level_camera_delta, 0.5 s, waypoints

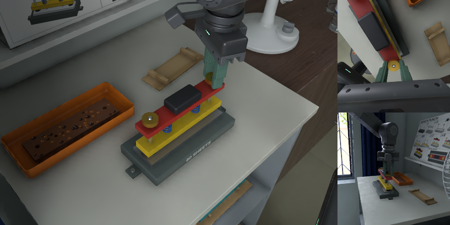R 102 448 523, 0 100 0, -36 0 93, 27. Camera 576, 2 73 69, 100 -3 0

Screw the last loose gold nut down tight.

R500500500500568500511
